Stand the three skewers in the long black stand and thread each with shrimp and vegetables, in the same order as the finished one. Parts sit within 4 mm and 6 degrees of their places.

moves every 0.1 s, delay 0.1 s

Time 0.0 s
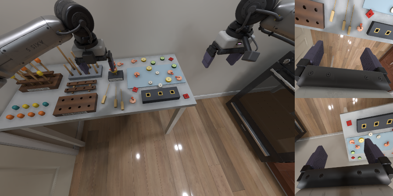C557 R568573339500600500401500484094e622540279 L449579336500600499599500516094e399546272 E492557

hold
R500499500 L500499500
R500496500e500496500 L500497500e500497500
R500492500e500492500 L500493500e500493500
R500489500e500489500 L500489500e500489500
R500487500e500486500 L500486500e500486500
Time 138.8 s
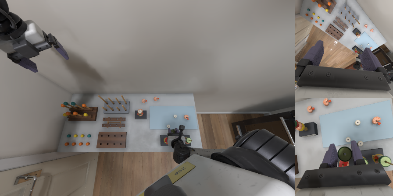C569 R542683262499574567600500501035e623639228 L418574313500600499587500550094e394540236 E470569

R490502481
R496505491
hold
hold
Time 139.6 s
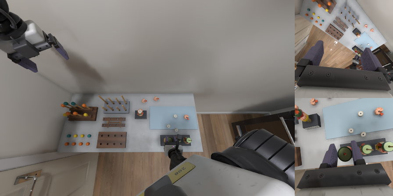C569 R537683253499574567600500501035e619641220 L418574313500600499587500550094e394540236 E470569

R500519500
R500526500
R500531500
R500529500
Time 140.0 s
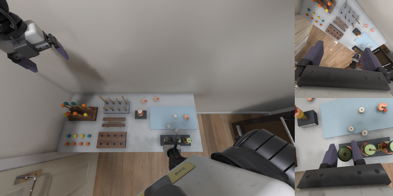C569 R537691253499574567600500501035e618642221 L418574313500600499587500550094e394540236 E470569

R500522500500500500509
R500512500
hold
hold
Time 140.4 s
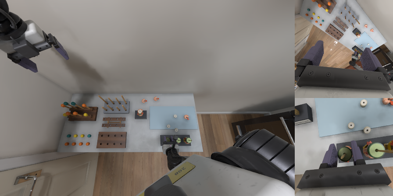C569 R537701253500574567600500501035e616643222 L418574313500600499587500550094e394540236 E470569

hold
hold
R500489499
R500477498
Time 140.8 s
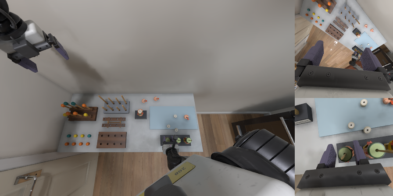C569 R537701253500574567600500501044e616643222 L418574313500600499587500550094e394540236 E470569

R500464497
R503457499500500500505
R513461510
R524471524
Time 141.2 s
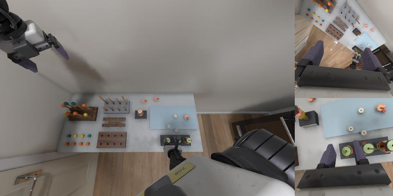C569 R538685252499575567600500501045e619641220 L418574313500600499587500550094e394540236 E470569

R532486534
R535498536
R535510536
R534518536
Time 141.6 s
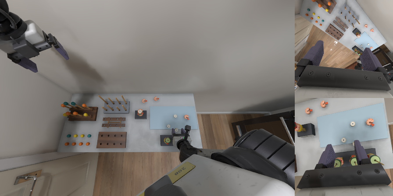C569 R552680266499574567600500501049e631633230 L418574313500600499587500550094e394540236 E470569

R533522534
R533524533
R533524533
R532525534
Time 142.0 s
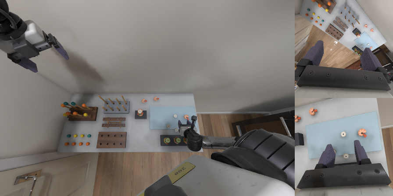C569 R566690281499574567600500501049e640624243 L418574313500600499587500550094e394540236 E470569

R532524533
R531525532
R528529529
R523533523
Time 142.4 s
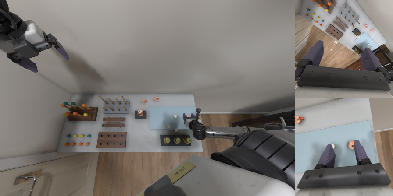C569 R579701295499574567600500501049e644618252 L418574313500600499587500550094e394540236 E470569

R514531513
R506524505
R501513501
R500504500
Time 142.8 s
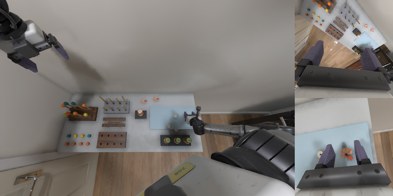C569 R584713300499574567600500501049e641621253 L418574313500600499587500550094e394540236 E470569

hold
hold
R500508500
R500516500
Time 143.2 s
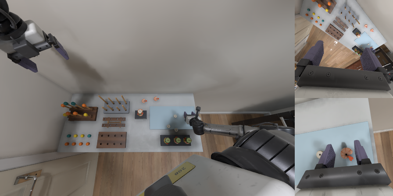C569 R584713300499574567600500501049e641622253 L418574313500600499587500550094e394540236 E470569

R499519499
R500519499500500500497
R500517500
R500514499
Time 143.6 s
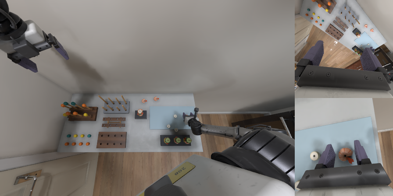C569 R584722300499574567600500501049e637626251 L418574313500600499587500550094e394540236 E470569

R500508500
hold
R500500500500500500497
R500499500
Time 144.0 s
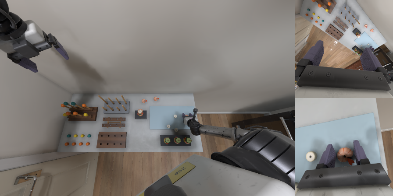C569 R584725300499574567600500501046e635629250 L418574313500600499587500550094e394540236 E470569

R500499500500500500497
hold
R500500500500500500497
hold
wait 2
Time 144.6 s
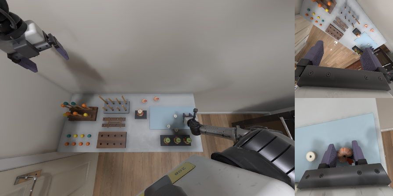C569 R584724300499574567600500501040e635629250 L418574313500600499587500550094e394540236 E470569

R500500500500500500497
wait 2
R500488500
R500474500
R501460497
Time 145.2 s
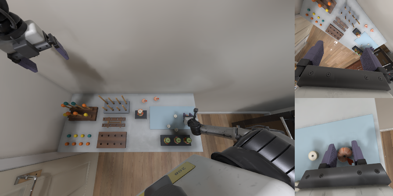C568 R582719302499574567600500501038e634626253 L416572315500600499586500550094e392538238 E470569

R499453491
R495453478
R493459466
R491466456
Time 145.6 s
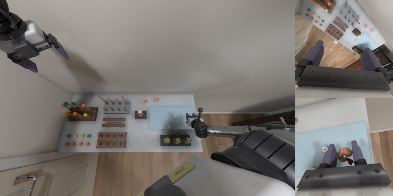C569 R583702293499574567600500501038e644616253 L418574313500600499587500550094e394541236 E470569

R490470453
R489472451
R490472450
R490473451
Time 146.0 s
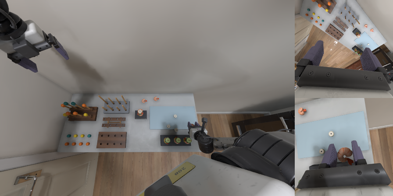C569 R579689274499574567600500501038e648612246 L418574313500600499587500550094e394540236 E470569

R490475453
R492486464
R495498477
R498503489
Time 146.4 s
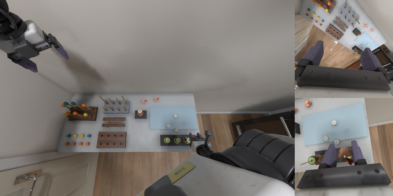C568 R574679259499574567600500501038e647608237 L416572315500600499586500550094e392538238 E470569

R499502496
hold
hold
R500508499
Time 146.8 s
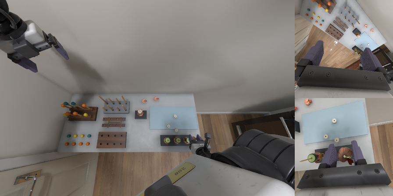C569 R575682255500574567600500501038e648611232 L418574313500600499587500550094e394540236 E470569

R500516499
R500522499
R500526500
R500528500
